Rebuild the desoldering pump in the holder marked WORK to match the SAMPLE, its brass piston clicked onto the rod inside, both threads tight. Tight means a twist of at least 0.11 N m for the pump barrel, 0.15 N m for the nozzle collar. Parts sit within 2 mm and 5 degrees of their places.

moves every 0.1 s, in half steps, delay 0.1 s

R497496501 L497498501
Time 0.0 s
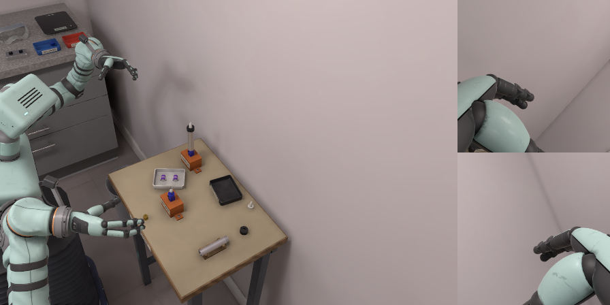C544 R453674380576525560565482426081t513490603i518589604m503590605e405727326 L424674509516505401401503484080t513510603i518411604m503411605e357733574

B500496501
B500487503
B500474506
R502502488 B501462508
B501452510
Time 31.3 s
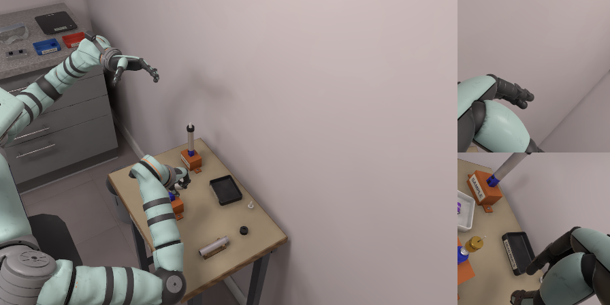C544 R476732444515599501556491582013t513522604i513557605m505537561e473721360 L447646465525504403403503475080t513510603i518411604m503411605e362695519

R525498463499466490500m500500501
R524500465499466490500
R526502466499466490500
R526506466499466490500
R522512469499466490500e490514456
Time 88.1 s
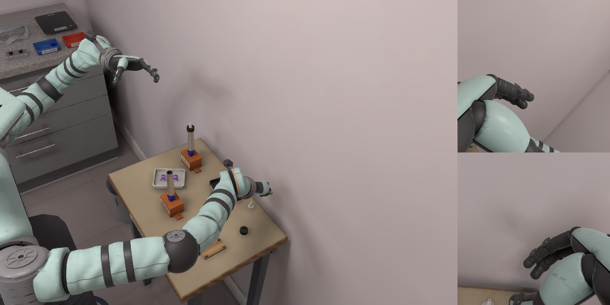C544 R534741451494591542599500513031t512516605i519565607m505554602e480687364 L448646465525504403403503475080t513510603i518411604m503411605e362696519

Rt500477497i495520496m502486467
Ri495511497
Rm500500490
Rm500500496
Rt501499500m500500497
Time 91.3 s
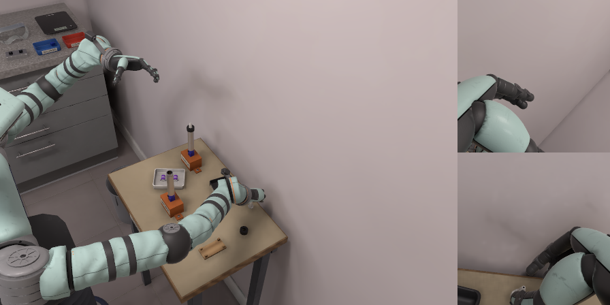C544 R533760460494591542599500513013t512521605i513557605m505537562e475700376 L448646465525504403403503475080t513510603i518411604m503411605e362696519

R497512496
R497512498
R497512498
R497512496
R496506495
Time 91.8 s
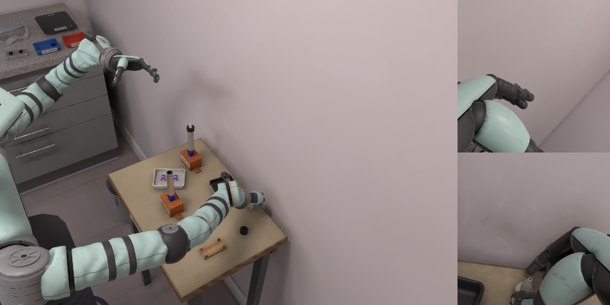C544 R533765460494591542599500513013t512521605i513557605m505537562e474703378 L448646465525504403403503475080t513510603i518411604m503411605e362696519

hold
hold
hold
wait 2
R496494495
hold
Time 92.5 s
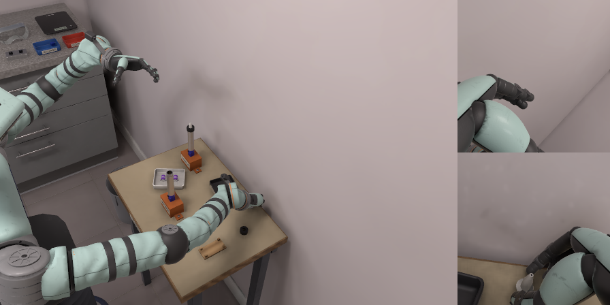C544 R533765460494591542599500513013t512521605i513557605m505537562e474703378 L448646465525504403403503475080t513510603i518411604m503411605e362696519

hold
R497496496
hold
Re495496509
Re495486513
Re496482516
Re496482516
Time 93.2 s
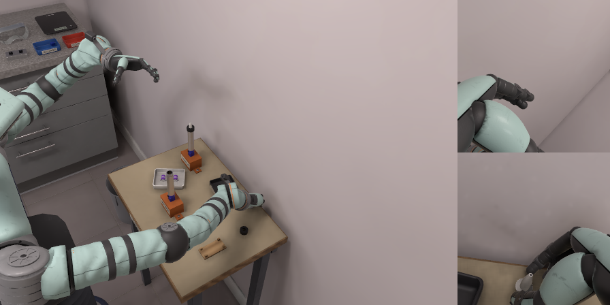C544 R533765460494591542599500513013t512521605i513557605m505537562e474701378 L448646465525504403403503475080t513510603i518411604m503411605e362695519

Rt500506500i500495500
R497496496
R498496495t500506500i500495500
Rt500505500i500495500
Rt500505500i501495500
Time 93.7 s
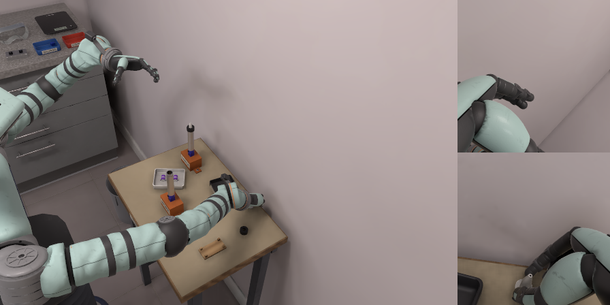C544 R533765460494591542599500513005t513527605i513552605m505537562e473698380 L448646465525504403403503475080t513510603i518411604m503411605e362696519

Rt500505500i501494500
hold
Rt500504498i500495498
Rt501508497i501492497m500500498
Rt501512495i502489495m500500497
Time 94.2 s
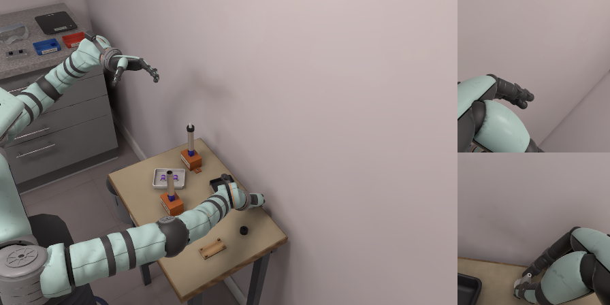C544 R533765459494591542599500513001t513529605i513549606m505537562e473698380 L448646465525504403403503475080t513510603i518411604m503411605e362696519

R495488497i502490496
R490466497i502489496m500500497e505472496
R480446496e511448488
R463430493500504500500t502511497m500500497
R449422492500506500500
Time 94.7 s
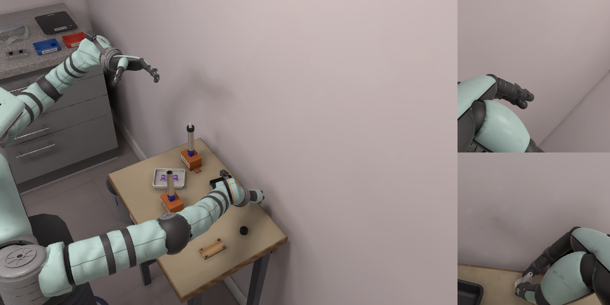C544 R531759460495591542599500513000t512531604i514548605m505537558e475691378 L448646465525504403403503475080t513510603i518411604m503411605e362696519

R444418494500504500500
R443418496499504502500m500500498
R443416496499506502500
R443416496499506502500e490436490
R443416496499504502500m500500498e486436492
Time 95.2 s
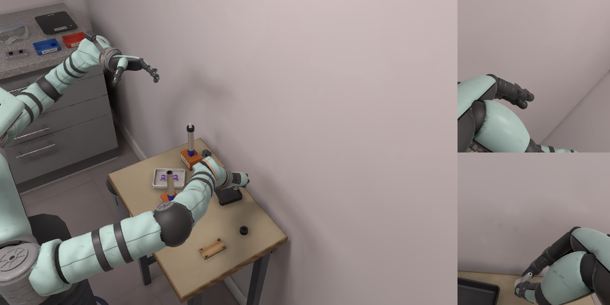C544 R515735459498590543600499507000t513531604i514548605m506537555e476667370 L448646465525504403403503475080t513510603i518411604m503411605e362696519

R438420496499504502500
R432428494499506502500
R424442497499506502500
R412468494497504501500
R404486495498504499500
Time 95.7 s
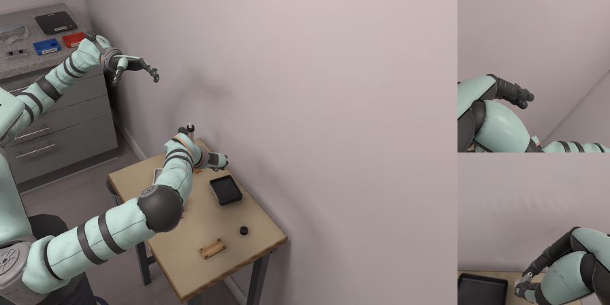C544 R499718458499590543600500502000t513531604i514548605m506537553e472654368 L448646465525504403403503475080t513510603i518411604m503411605e362696519

R402494496500506500500
R403498494499506502500e471470532
R407498494499504502500e467470534
R423500494499504502500e468474533
R441516499498500503500e443458544
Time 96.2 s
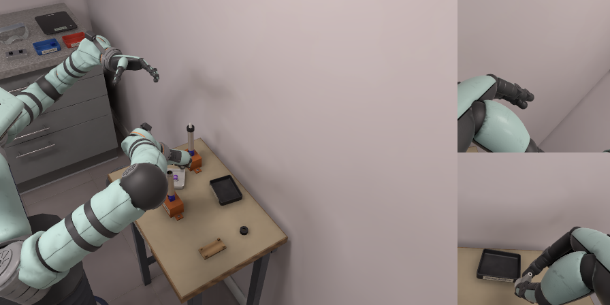C544 R473716457502590543600499497000t513531604i514548605m506537553e464645374 L448646465525504403403503475080t513510603i518411604m503411605e362695519

R466518499499500502500e369410567
R493502496e381424550
R503486495e452472517
R501494494500502500500e493498505
hold
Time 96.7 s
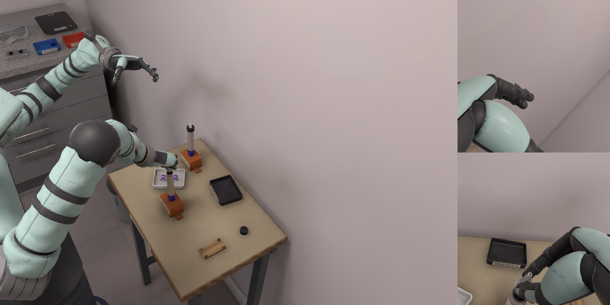C544 R465719457501591542600500496000t513531604i514548605m506537553e442629385 L447646466525504403403503475080t513510603i518411604m503411605e362696519

hold
hold
hold
R497496498
R498498499e491500509
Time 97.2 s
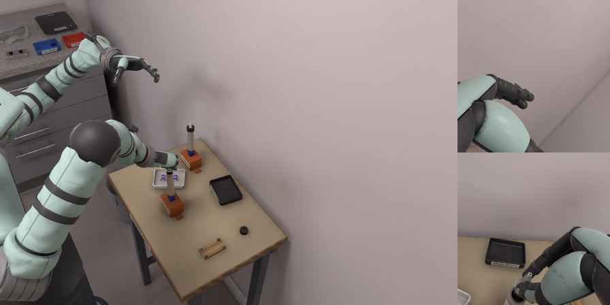C544 R466719457502591542600500495000t513531604i514548605m506537553e442629385 L448646465525504403403503475080t513510603i518411604m503411605e362696519

hold
hold
hold
R493504496e449488526
R494506494e400480548
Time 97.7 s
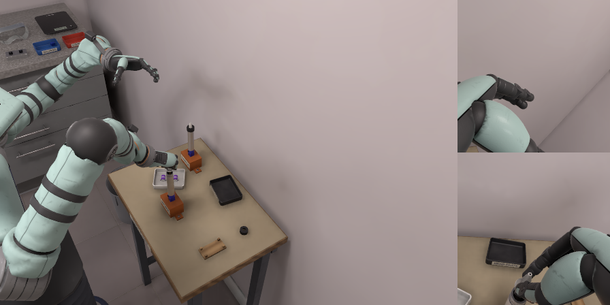C544 R466719457502591542600500496000t513531604i514548605m506537553e441629386 L448646465525504403403503475080t513510603i518411604m503411605e362696519

R497500496e408490542
R499498497e438502529
Re470506517
hold
hold
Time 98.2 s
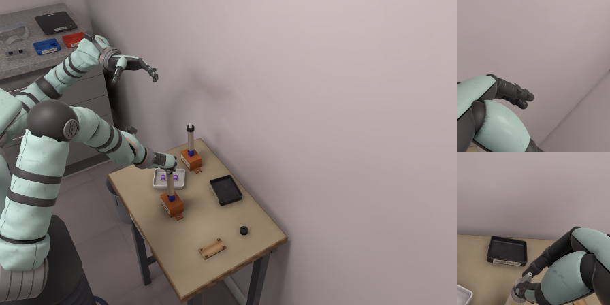C544 R465721457502591542600500496000t513531604i514548605m506537553e420626395 L447646465525504403403503475080t513510603i518411604m503411605e362696519

R497498496
hold
hold
hold
hold
